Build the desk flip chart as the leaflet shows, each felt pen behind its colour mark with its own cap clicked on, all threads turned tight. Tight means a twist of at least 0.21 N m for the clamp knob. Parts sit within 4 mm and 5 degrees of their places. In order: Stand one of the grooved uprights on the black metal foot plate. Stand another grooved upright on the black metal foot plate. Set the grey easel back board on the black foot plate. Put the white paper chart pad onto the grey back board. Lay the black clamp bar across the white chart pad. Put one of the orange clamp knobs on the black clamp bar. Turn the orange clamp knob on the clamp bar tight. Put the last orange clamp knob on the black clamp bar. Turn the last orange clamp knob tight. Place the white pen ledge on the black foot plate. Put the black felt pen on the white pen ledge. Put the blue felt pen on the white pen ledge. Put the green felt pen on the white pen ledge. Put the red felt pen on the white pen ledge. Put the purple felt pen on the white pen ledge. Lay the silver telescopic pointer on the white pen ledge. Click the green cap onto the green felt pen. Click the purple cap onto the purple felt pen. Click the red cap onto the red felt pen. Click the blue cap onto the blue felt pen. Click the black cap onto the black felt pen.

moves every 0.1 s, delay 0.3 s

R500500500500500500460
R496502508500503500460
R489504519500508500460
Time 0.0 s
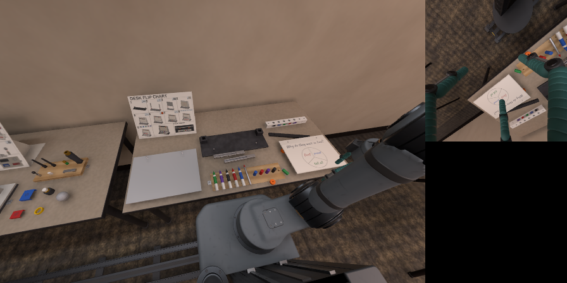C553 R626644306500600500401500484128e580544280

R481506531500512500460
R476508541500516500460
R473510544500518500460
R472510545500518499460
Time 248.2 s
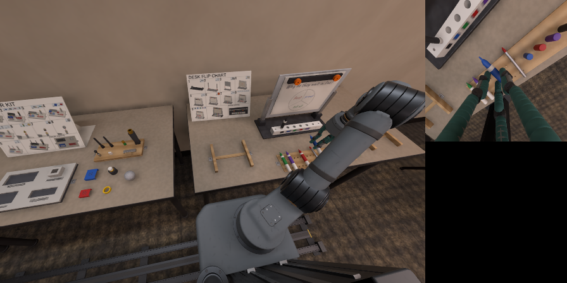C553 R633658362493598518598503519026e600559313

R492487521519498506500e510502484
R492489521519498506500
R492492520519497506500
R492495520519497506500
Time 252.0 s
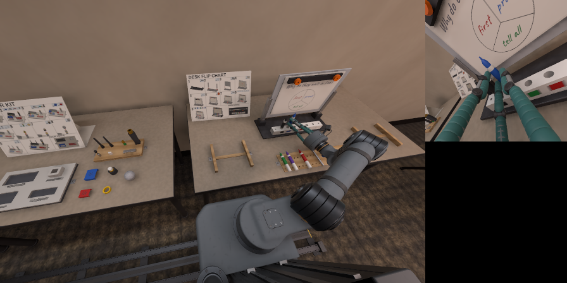C553 R617659403458503591591500542026e627606318

R499512500500501500500
R499507499
hold
hold
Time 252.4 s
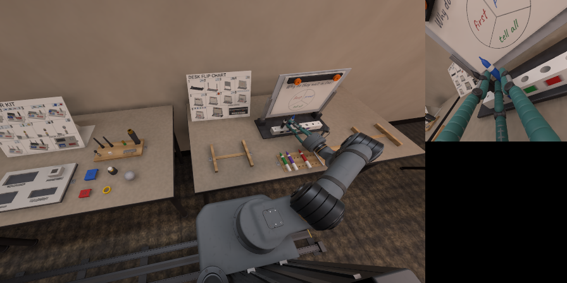C553 R617665403458503591591500542026e627610319

hold
R499500500500499500511
hold
R500500500500500501500
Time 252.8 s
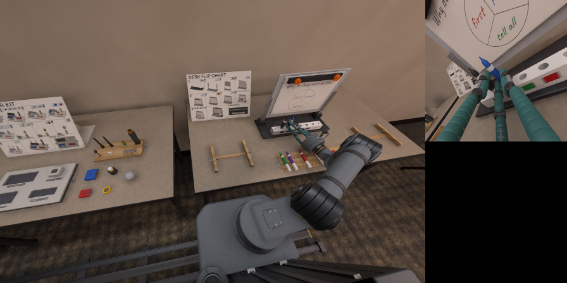C553 R617665403458503591591500542026e627611319

hold
hold
hold
hold
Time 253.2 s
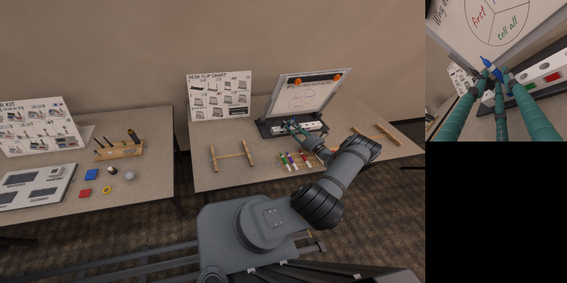C553 R617665403458503591591500542037e627611319

hold
hold
hold
hold
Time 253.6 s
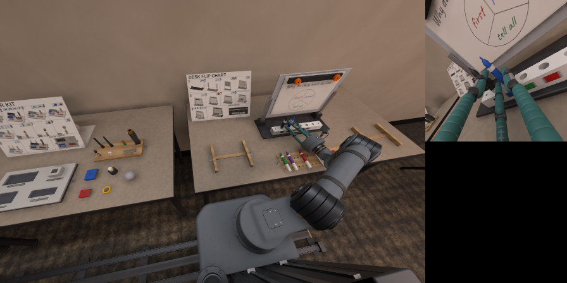C553 R617665403458503591591500542037e627611319

R505486490
R509473480
R510471477499500499500
R507478481498500499500e502475481
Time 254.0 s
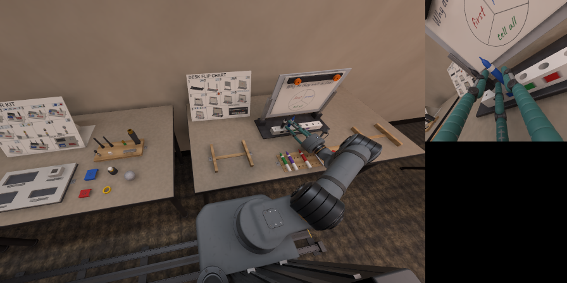C553 R618663401458503591591500542037e628609317

R502488486496500499500e499481484
R499496487493500498500
R494502486489501497500
R491506485486501496500
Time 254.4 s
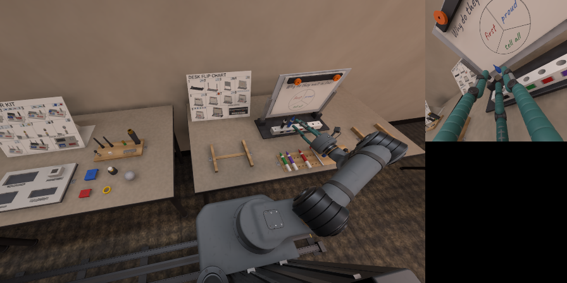C553 R621654393459507591591501541037e629597309

R489508484484501495500
R490508483482502494500
R490508483482502494500
R489508482482502495500
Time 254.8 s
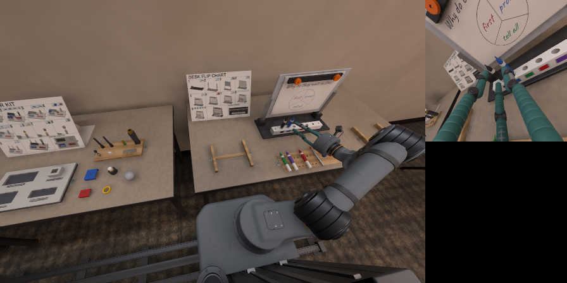C553 R617656386462527588592503538037e624583305

R489508482482502495500
R490508483483502494500
R490508483482501494500
R489507483482501495500
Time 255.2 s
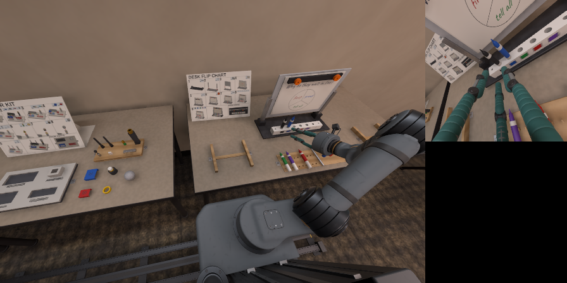C553 R613659379469553579594505533037e614568303

R490507482482502495500
R490508482482502495500
R490508482482502494500
R489507482482502494500
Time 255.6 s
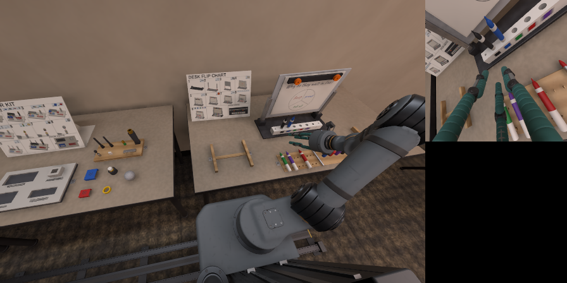C553 R608662371476574563596506529037e603558303

R490507483482502494500
R490507483482502495500
R490507482482502495500
R489507481482502494500
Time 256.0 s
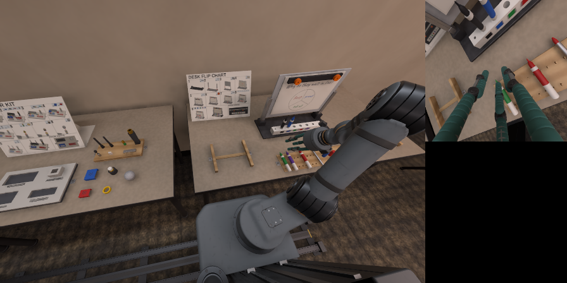C553 R604665363484588545597505524037e594553304

R489507482482502494500
R490507482482502494500
R492506484484502495500
R494505487487502496500
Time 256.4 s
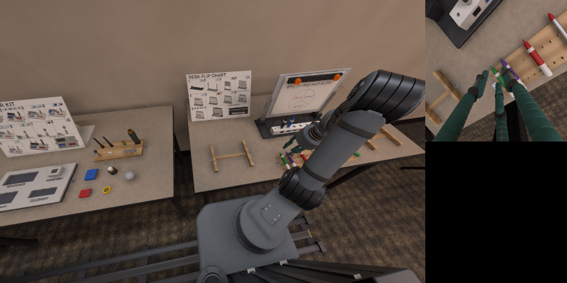C553 R599668354493598518598503519037e582550312

R497503492492501498500
R499501498
hold
hold
